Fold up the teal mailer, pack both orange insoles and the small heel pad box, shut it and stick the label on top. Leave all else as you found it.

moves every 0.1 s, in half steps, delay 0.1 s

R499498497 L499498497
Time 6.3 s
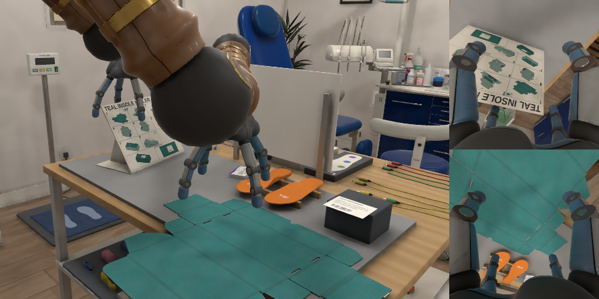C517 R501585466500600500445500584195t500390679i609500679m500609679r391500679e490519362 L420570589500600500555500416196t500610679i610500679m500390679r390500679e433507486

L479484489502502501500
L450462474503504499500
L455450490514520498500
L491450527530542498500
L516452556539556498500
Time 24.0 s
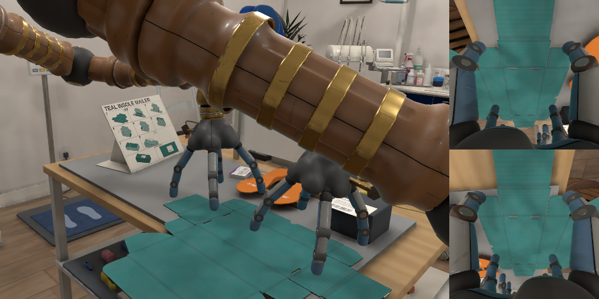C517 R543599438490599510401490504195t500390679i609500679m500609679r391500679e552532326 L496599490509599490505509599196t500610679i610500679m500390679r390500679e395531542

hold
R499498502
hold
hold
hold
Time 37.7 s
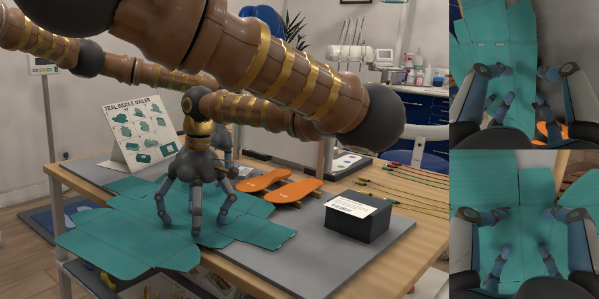C517 R482614480497600497401497490107t500438678i564500679m500564679r438503677e553533405 L482612537472590468486529595070t500545679i544500678m500455679r455501679e401525542

Rt500494503r493492503 L485488490496494500500
Rr493492503 L475474483497490501500e468492515
R499524497492500507500t500493502r492491503 L474460477
Rr491490503 L477454475t500497499r503496499
Rt500493501r490490502 L477460470r504496499
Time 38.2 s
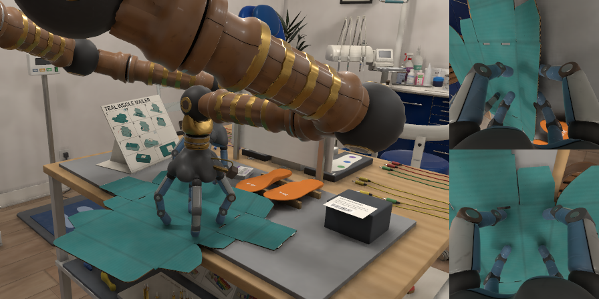C517 R482614480497600497401497490108t500437679i564500679m500564679r439502679e553533405 L477605533474590466482530594074t500549681i544500678m500455679r452502679e393523546

Rt500493501r489491502 L476466465t500496498r505496499
R503526499t500493501r489491502 L472474463t500496498r506495499
Rt500493501r488492502 L469482459497500501500t500496498r507495498e471498508
Rt500492501 L469490456t500496498
Rr488492502 L469500456t500496499r508496498
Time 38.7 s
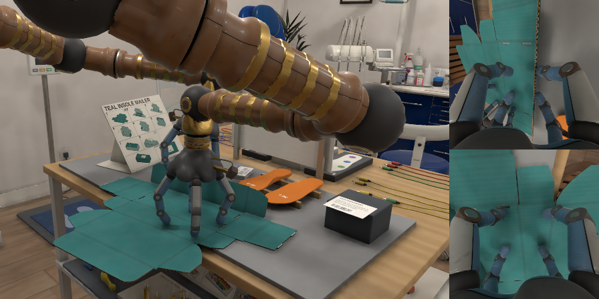C517 R482614480497600497401497489108t500436679i564500679m500564679r438499679e553533405 L471600525474591466482530594071t500546679i544500678m500455679r452501679e385523548

Rr487493501 L469510459
L472514463i497500499m500504499r508498498
Rr487494501 L482510475t500502501i501500500m500499500r506498499
Rr487494502 L491504486m500499500r506498499
Rt500491501r487495502
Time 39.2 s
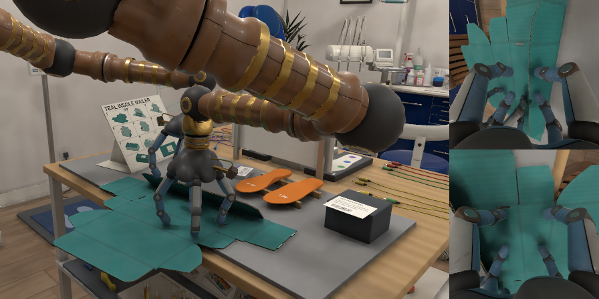C517 R482614480497600497401497489108t500436679i564500679m500564679r436498678e553533405 L465602516475590466481530594069t500544679i544500678m500456678r454501679e380526548

Lr505497499
Rr487496502
Rt500491502r487497502
Rt500497502i497500500m500497500r496500502 L501500503t500503500i503500501m500497501r501497500
Rt500506501i491500500m500492500r507502501 L513490523499498502500t500509500i509500500m500491500r494497500e517486502
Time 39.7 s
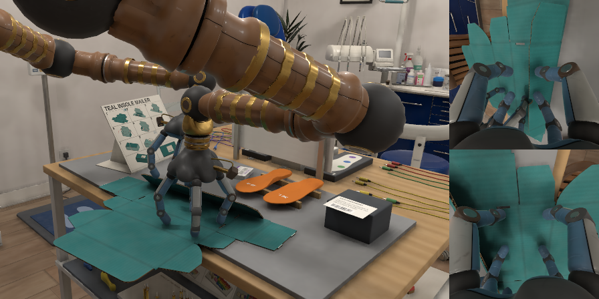C517 R482614480497600497401497489108t500436679i564500679m500564679r435498678e553533405 L465602517474590465481531593071t500545679i545500679m500455679r456500678e380526548

Rt500511501i488500500m500488500r511502501 L528484546499496502500t500513500i513500500m500487500r487498500e526476502
Rt500511500i488500500m500488500r512501501 L537494558500496500500t500510500i510500500m500490500r484499501
R497518494t500512500i487500500m500488500 L536502553r486500500
R501488489493498510500t500513500i487500500m500488500r512497500 L521466529r494501500
R514458482494498511500t500513500i487500500m500488500r512497500e520474479 L502428501503500499500r500502500e501462512
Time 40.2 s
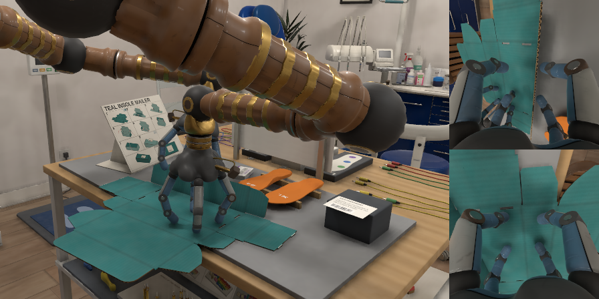C517 R483613480496600496401495490078t500450679i546500679m500547679r444501679e553533404 L473598529475590464479531593095t500558679i557500679m500443679r439498679e387522548

R539454477506498514500t500512500i487500500m500488500r512499500e537460438 L478442464513500493500e465470515
R563474470515498519500t500513500i487500500m500487500r512500500e541478388 L458478433521500486500r503501500e440494511
R578492467520496522500t500513500i494500500m500493500r512500500e529504357 L451504418523500483500e433508508
R586498466522496523500t500506500i495500500m500494500r513500500e515516350 L450514415522500484500
R589500468524498524500t500504500m500496500r512500500e501518352 L448518414522500484500
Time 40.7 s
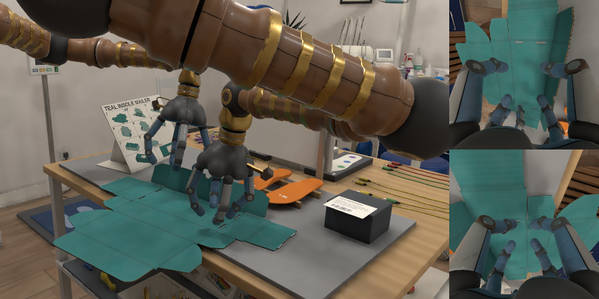C517 R500607474479597510403481485045t500468679i532500679m500533679r461500679e561529374 L463592513486597481482517597096t500558679i557500679m500443679r442500679e372518551

R590500470525498522500t500507497i487500495m500488495r510500496 L446518413522500484500
R591502482520498517500t500501500i499500500m500498500r500500499 L447518411522500484500
R590504497512498511500t500499500i501500500r502500500 L451518409522502484500
R576514510506498505500t500498501m500504502 L464518405521502486500
R553526514 L479518401518500487500
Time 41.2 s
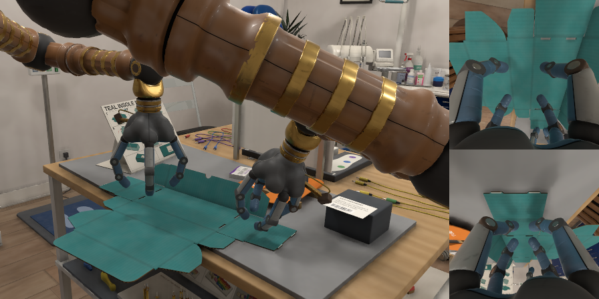C517 R525609471465590524407469479039t500470679i529500679m500529679r469500679e559532351 L451597487503600504483496598096t500558679i557500679m500443679r442500679e367524550

R528534510 L490518398517500489500
R510538503 L495518398517500489500
R501528498 L496518396517500489500
Rt500496502 L496518396517500489500
Rt500493504i504497502 L495520398517502489500
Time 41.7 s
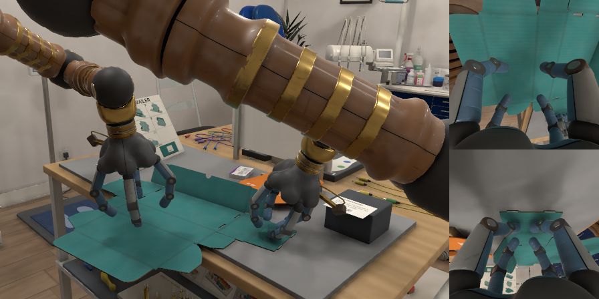C517 R528613473466591525407471479033t500476676i526503677m500529679r470500679e558535352 L450602459514597521481482597096t500558679i557500679m500443679r442500679e393536540

Rt500491504i505496503 L494520400517502489500
Rt500490505i505495503 L483520403513500489500e617534423
Rt500489505i506494503e500504504 L470522410508500493500e603522428
Rt500488506i507494504 L463530424e579514435
Rt500487506i508493504 L464542440e564498450
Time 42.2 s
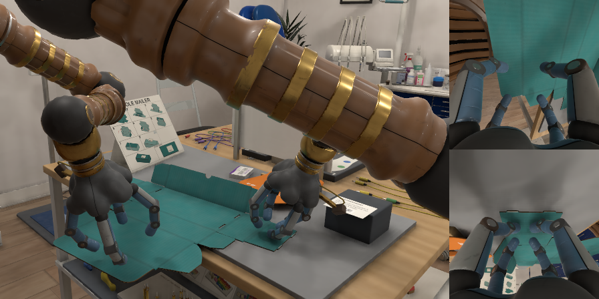C517 R528613472466591525407471479034t500476676i526503677m500529679r470500679e558534352 L445608437521593530480474595096t500558679i557500679m500443679r442500679e422546519

Rt500486506 L474552464500500500500e561472469
Rt500485507i509493504 L489558487e555454486
Rt500484507i510493504 L497544501e533460497
Rt500483507i510493505 L501520503e512478506
Rt500482507i511493505 Le501492507
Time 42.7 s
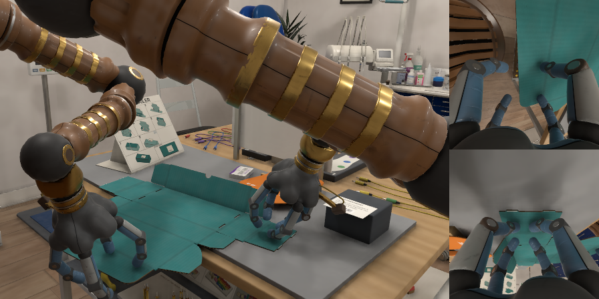C517 R528613472466591525407471479035t500475677i527501677m500529679r470500679e558534352 L442620433521593530480474594096t500558679i557500679m500443679r442500679e434539513

Rt500481507
Rt500481507i512493505 L499498502t500499500i499500500m500501500
Rt500480507i513493505 L508498515t500493500i494500500m500506500r506500500
Ri514493505 L523496537t500488500i488500500m500512500r511500500
Rt500479508 L526480541497502501500t500489500i489500500m500511500r511500500
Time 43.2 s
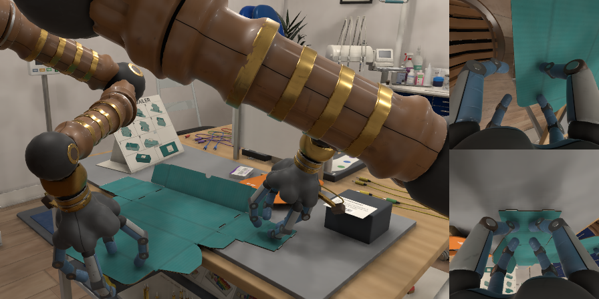C517 R528613472466591525407471479036t500473677i527500678m500529679r470500679e558534352 L445619438521593529480475595080t500549679i551499679m501449679r450499678e433536517

Ri515494505 L517456527496502503500t500496499i494500499m500506499r505500499
Rt500478508 L510440516495500504500t500492497i485501495m499515495r512501496
R496520498i516495505 L506438510493498505500t500485493i475501489m499525489r522501491
L507438513493498505500t500482492i472501488m499528488r526500489
Ri517496505 L507438513493500505500t500489495i482500492m499518492r517500493e483458532
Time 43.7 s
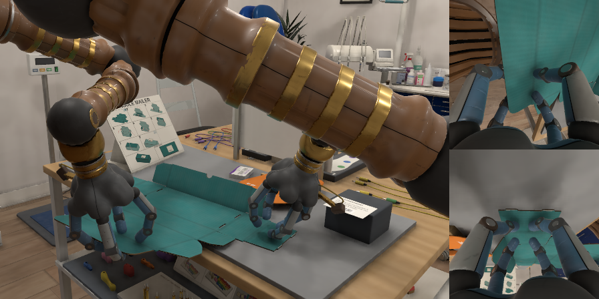C517 R528613472466591525407471479037t500473678i528499678m500529679r470500679e558534352 L448603441517596524481479596036t500530672i525500669m501475670r474501670e428526526

Ri517496506 L510438516493500505500t500512506i519500509m499481509r482499509e482454531
L511440517492500507500i528501512m499472512r473499512
Ri517497506 L514442521493500505500i530501511m499470511r476500510
Ri518497506 L513442523495500504500i519501505m499482505r494500502
L517438527m499491502r502500499
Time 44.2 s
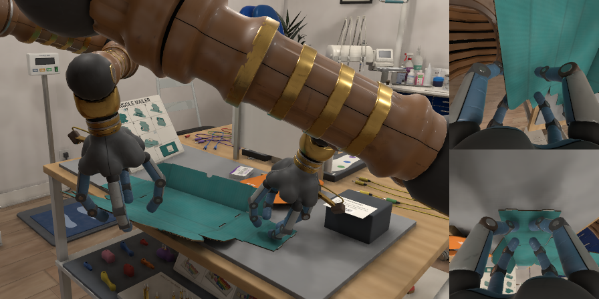C517 R528613472466591525407471479037t500473678i528499678m500529679r470500679e558534352 L451587446513598518483484597081t500544679i556500682m500444682r452500680e423515534

Ri519497506 L524432533501500498500i503501500m499498500r504500498
Ri519498506 L530428543504500497500i498501499m499503499
Rt500478507i520498507 L534426552505500496500i492501498m498506498
L538428556505500496500i490500498m498508498e468434526
L542434562506498497500i489500497m498509497
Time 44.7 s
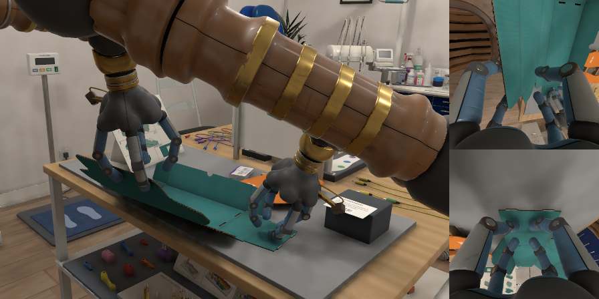C517 R528613472466591525407471479037t500472678i528499678m500529679r470500679e558534352 L459569458515597521482482597079t500545679i553500681m500446681r455500679e416500541

Ri521499507 L545442569506498497500i490500497m499509497
L546450572505500496500i491500497m500509497
Ri522500507 L543458577505500496500i493500498m500507498
L540466584506500497500i494500499m500506499
L539474590507500495500m500505499e448470518
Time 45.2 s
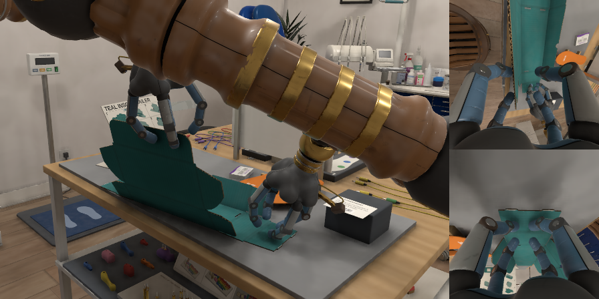C517 R528613472466591525407471479037t500472678i528499678m500529679r470500679e558534352 L473556481518595526482477596069t500545679i542499678m499456678r455500679e404489548

Ri523501507 L539484590508500493500i498501500m501504499
L537492589511500492500i500502500m501502500
Ri524501508 L536500591515500490500i501502500
Rt500478507 L536508591518500487500i502502500e466494509
L537518589518500487500i502501501m500499500e471498508
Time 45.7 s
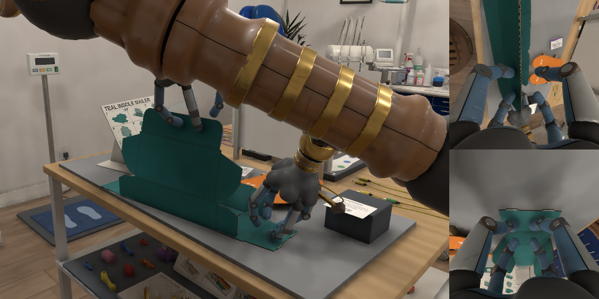C517 R528612473466591525407471479038t500471678i529499678m500529679r470500679e558534352 L484555506526589537479468592068t500545679i542501678m500458678r455500679e392485551

L536528587518500487500i503501501e477508506
Ri524501507 L533538583519500485500i502499501e479518505
Ri524501508 L533546578517500484500i502499500m499500500e482526504
Re496518503 L533556571516500486500i501499500e490534502
Rt500480507i524502508 L532558560518500487500m499499501e500534500
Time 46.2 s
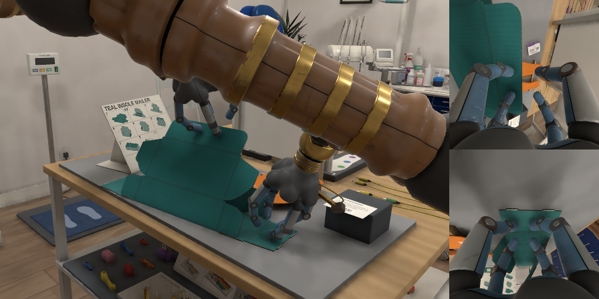C517 R528612473466591525407471479038t500471678i529499678m500529679r470500679e558534352 L493565527534580549475458587069t500545679i544500679m500456678r455500679e387490553

L530556547515500488500m500499501
Ri525502507 L525554534512500490500
L520550526511500492500
L512536515508500493500
Rt500481506 L504516505
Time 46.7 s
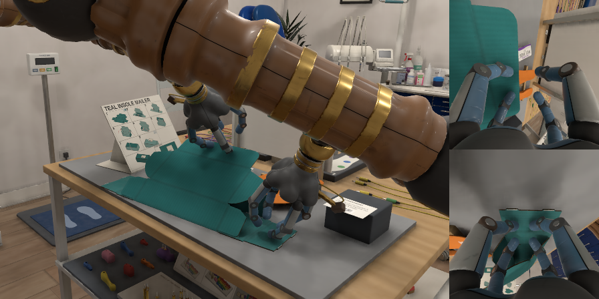C517 R528612473466591525407471479038t500471678i529500679m500529679r470500679e558534352 L500578537540572557472450582069t500545679i545500679m500456679r455500679e389499552

hold
Lm500499500
Rt500482507i526502508
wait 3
Rt500482506 L491464482493502505500t500497500i497500500m500502500r503500500
L479430462485504510500t500495500i496500500m500504500r504500500
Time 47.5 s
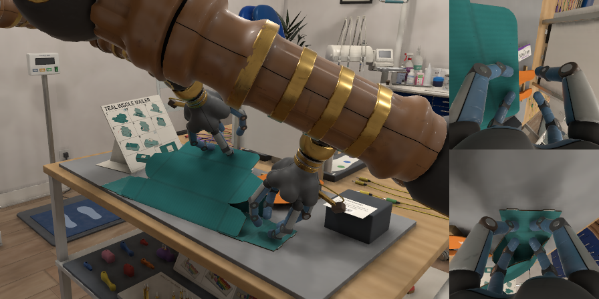C517 R528612473466591525407471479038t500472678i529500679m500529679r470500679e558534352 L499576535540573555473452583068t500544679i544500679m500456679r456500679e388497552

L469422448485502512500i496500500m500504500r504500500
Ri527502508 L464432440485500512500t500495500i496500500m500504500r504500500e499454502
Rt500483506e494508503 L465442432485500512500t500495500i496500500m500504500r504500500e505460498
L466448426485500512500t500495500i496500500m500504500r504500500e513468498
L465458421485500512500t500495500i496500500m500504500r504500500e515480497
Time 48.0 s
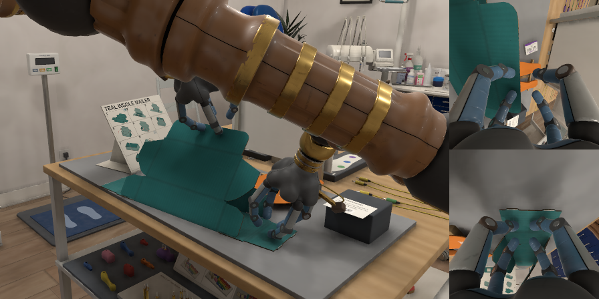C517 R528612473466591525407471479038t500471678i530500679m500529679r470500679e558533352 L490558518532584544478462590054t500536679i538500679m500462679r462500679e388486552

Ri527501507 L464464418485500512500t500495500i496500500m500504500r504500500e521484495
L461474414484500514500t500495500i496500500m500504500r504500500e526492493
L460478413485500512500t500495500i496500500m500505500r505500500
L459488411485500512500t500495500i495500500m500505500r505500500
R495516497t500484505 L459494411485500510500t500495500i495500500m500505500r505500500
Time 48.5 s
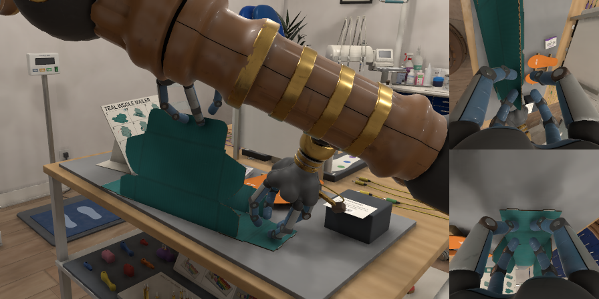C517 R528612473466591525407471479038t500471678i530501679m500529679r470500679e559534352 L480552497524591533481472594042t500529679i533500679m500468679r467500679e395484551

R492482503 L459504411489500508500t500495500i495500500m500505500r505500500e543510486
R489444512496502498500t500485505i526500507 L454504415492500507500t500495500i495500500m500505500r505500500e545498483
R478428538492502489500t500499500i514498503 L447488429492500507500t500495500i495500500m500505500r505500500e523460490
R468430560485500481500t500511497i484499496 L437474456492500507500t500495500i495500500m500505500r505500500e491446500
R461436574483500476500t500513496i477499494 L430484509485500510500t500495500i495500500m500505500r505500500e432480518
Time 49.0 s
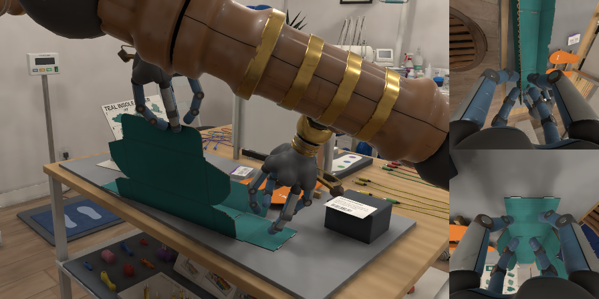C517 R525600480473594519405477481049t500461682i552500685m500529679r470500679e563523365 L466549475518595524483479596025t500520679i525500679m500475679r475500679e402478548

R461444579481502476500i478500494 L428504560482500513500t500495500i495500500m500505500r505500500
R460458581478500482500 L430514583480500512500t500495500i495500500m500505500r505500500
R460472581476498490500i495500498 L431516584482500513500t500495500i495500500m500506500r505500500
R461492574473498500500t500501500e461474647 L435516581484500514500t500495500i494500500m500506500r506500500
R460504572471498508500 L436514579484500514500t500495500i494500500m500506500r506500500
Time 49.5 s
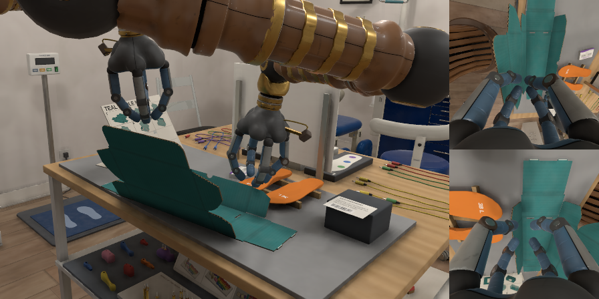C517 R516590501485599497402485485040t500470679i530500679m500529679r470500679e560510405 L447553494506600508485493599010t500512679i518500679m500483679r482500679e364485555

R458510573469498511500 L436514579484498514500t500495500i494500500m500506500r506500500e378526492
R458512573469498511500 L437516578485498512500t500495500i494500500m500506500r506500500e394518487
R460512567471498508500 L440518572485500512500i493500499m500507499r507500499
R463512562474498507500 L445516566487500511500i492500499m500507499r508500499
R474508545482498504500 L449522559490500502500t500496498i494500497m500505497r506500497
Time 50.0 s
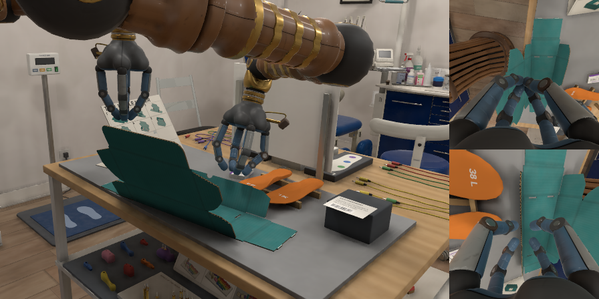C517 R505593518476593471405472489039t500470679i530500679m500529679r470500679e539512440 L432557513496600493485506599000t500509680i514500681m500489680r487500681e335492552

R489504517 L448536552493500487500t500494497i491500495m500508496r509500495e395544463
R499498497500500500500 L446548546497498476500
L447554540501496469500t500494497i491500495m500508496r509500495
L460544529501498471500
L482522513t500495497
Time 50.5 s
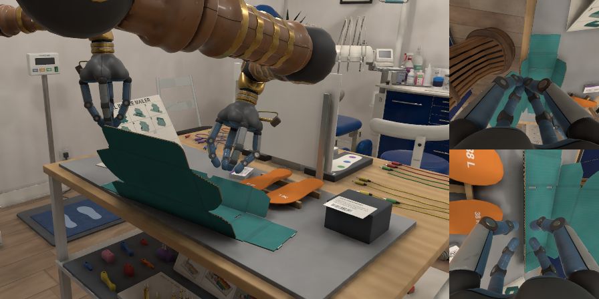C517 R503593522475590465405470490039t500470679i530500679m500529679r470500679e535512444 L417569528516598487486515598000t500508680i513499681m500490680r487499681e303509536

R503502499 Li492500496r508500496
hold
hold
hold
hold
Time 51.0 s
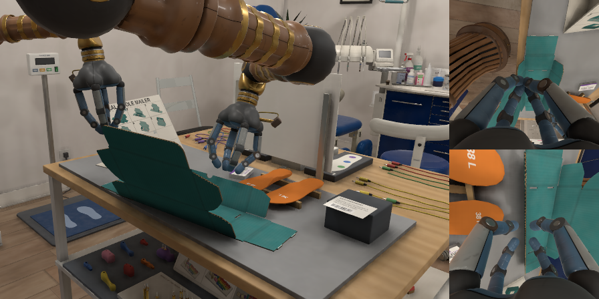C517 R503594523475590465405470490039t500470679i530500679m500529679r470500679e535512444 L418570528517598488486515598000t500508680i513499681m500490680r487499681e302510535

R498496495 L498498495i493499496m501507496r507499496
R500496496 L499498493t500496497
hold
hold
L501498498m500507496
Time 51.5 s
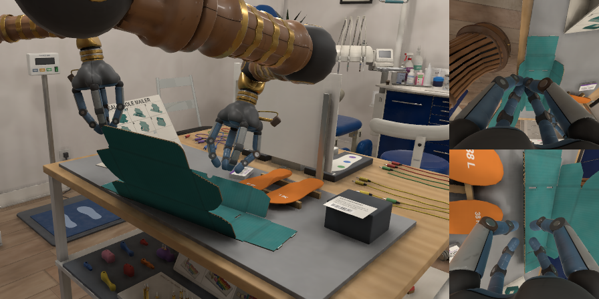C517 R503593522475590465405470490039t500470679i530500679m500529679r470500679e535512444 L417570528517598488486515598000t500508679i513499680m500490680r487499680e302510535

R500500496 Li493499496
R496514491
R491528486499500502500e492516503
R489536483e493520501 Lr506499496
R489536483497500501500e490520502 Li494499496
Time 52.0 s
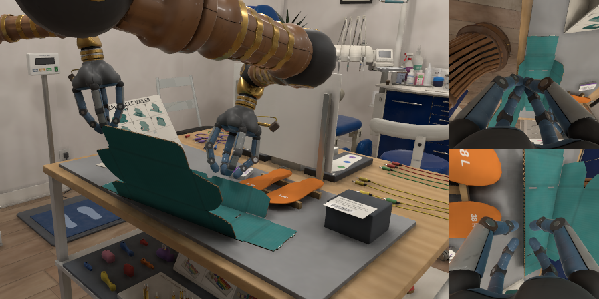C517 R501599520474590465405469490039t500470679i530500679m500529679r470500679e535515443 L417570528517598488486514598000t500508679i513499680m500490680r487499680e302510535

R490538481496500503500e489522503
R489534483
R493522487 Lt500497498m500506497
hold
Lr506499497
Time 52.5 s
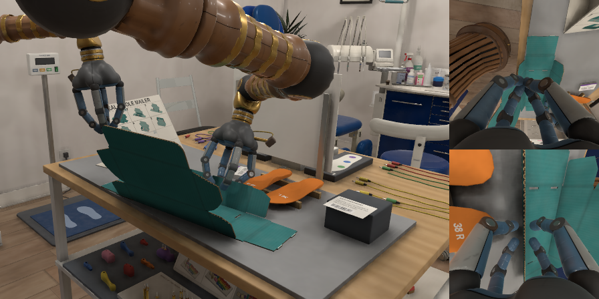C517 R499606517473589463406468491039t500470679i530500679m500529679r470500679e534519442 L417570528517598488486515598000t500508679i513499680m500490680r487499680e302510535

hold
Li494499497
hold
R501500498 Lt500497498m499506497
hold
hold
R502498496
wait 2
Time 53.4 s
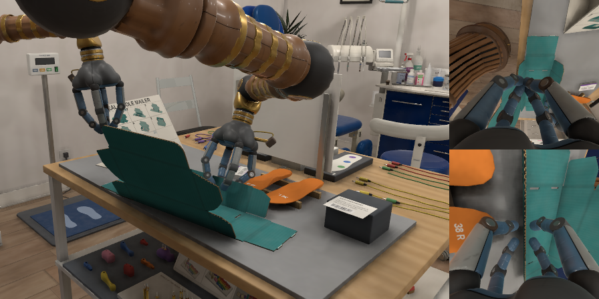C517 R499606517473589463406468491039t500470679i530500679m500529679r470500679e534519442 L417570528517598488486515598000t500508679i513499680m500490680r487499680e302510535

Rt500505500i495500500m500495500r504500500
Lm500505497
Rt500506500i495500500m500495500r504500500
Rt500506500i495500500m500495500r505500500 Lr505499497
Rt500505500i495500500m500495500 Lt500497498
Rt500506500i495500500m500495500r505500500 Lm500505497
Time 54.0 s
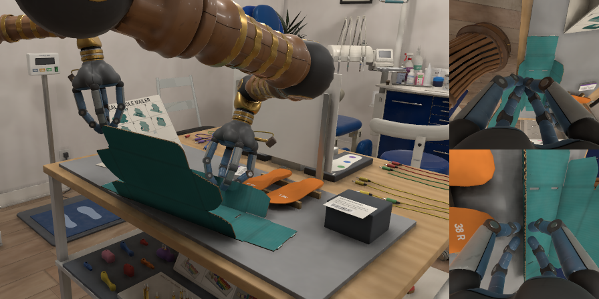C517 R499606517473589463406468491024t500479679i523500679m500523679r476500679e534519442 L417570528517598488486515598000t500508679i513499680m500490679r487499680e302510535

Rt500506500i494500500m500494500r505500500
Rt500506500i494500500m500494500r505500500
Rt500506500i494500500m500494500r505500500
Rt500506500i494500500m500494500r505500500 Lr505500497
Rt500506499i494500499m500494499r505500500
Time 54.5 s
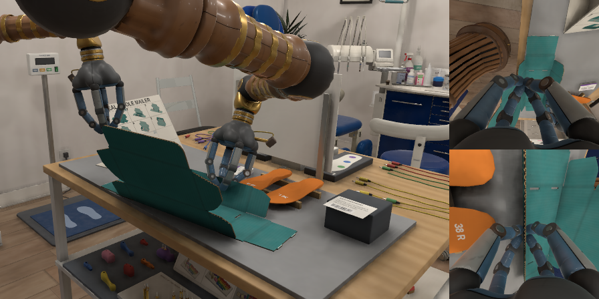C517 R500606517473589463406468491009t500487680i515500680m500515680r483500679e534519442 L417570528517598488486515598000t500508678i513499680m500490679r487499680e302510535

Rt500501499i498500499m500499499r506500500 Lm500505497
Rr506500500
Rr506500500
Rt500506497i493499496m499492496r506500496
Rt500515492i479499488m499479488r519500487 Li495500497
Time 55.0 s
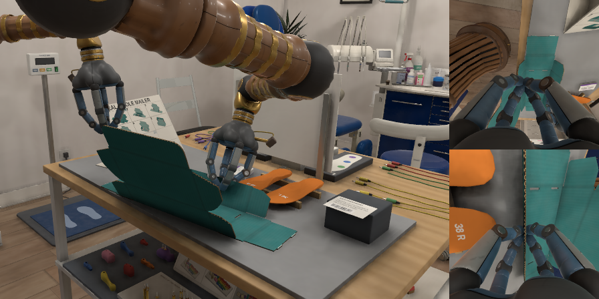C517 R500606517473589463406468491008t500487679i515501679m501515679r488500680e534519442 L417570528517598488486515598000t500508678i513499680m500490679r486499679e302510535

Rt500523485i467499478m499467478r530501477
Rt500525483i465499474m499465474r534500473
Rm499466475r533500474
Ri467499475
hold
hold
hold
Li495499497
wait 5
Lr505499497
hold
Ri467498476
hold
R503498495500502500500 L505498496t500503500i503500500m500499500r497499500
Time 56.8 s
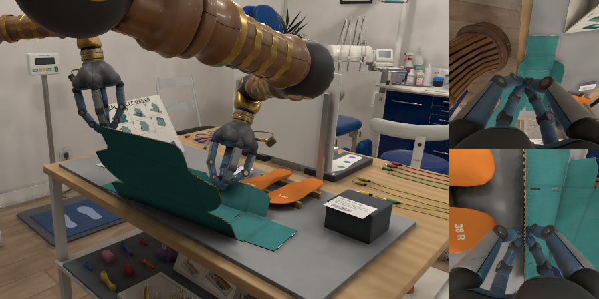C517 R500606517473589463406468491002t500490678i512501678m501512678r490500678e534519442 L417570528517598488486515598000t500508678i514499679m500490679r486499679e302510535

R509498487500504500500 L510498494500502500500t500501500i499500500m500502500r500499500
R518498478500506500500 L520498492500506500500i499499500m500502500
R524498472500508500500 L527498492500508500500i499499500r501499500
R532498465499510502500 L535498489500508500500t500499500i498499500r502499500
R539498455499510502500e533500459 L545498487500510500500i497499500
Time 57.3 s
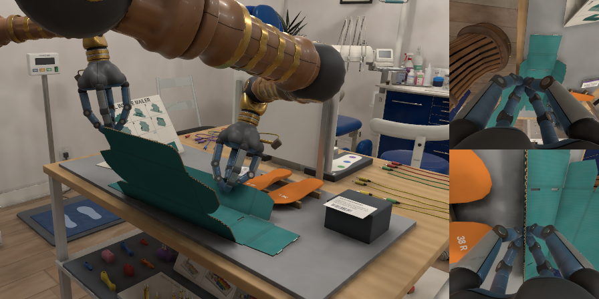C517 R506606511470589465405468498002t500490678i512501678m501512678r490500678e540520435 L424570526516598486492515599000t500510679i515499680m500489680r485498680e308510539

R547498445500512500500 L555498486500514500500t500503500r503499500
R552498439500516500500 L563498483501516498500i496499499m500503499r503499499e570496534
R555500434500516500500i467497475m498468476 L567498481501516498500i495499499r504499499
R558498433499516502500e539504430 L569498480502516501500t500502500r504499499
R554498436499516502500e533502432 L567498481500516500500t500502500
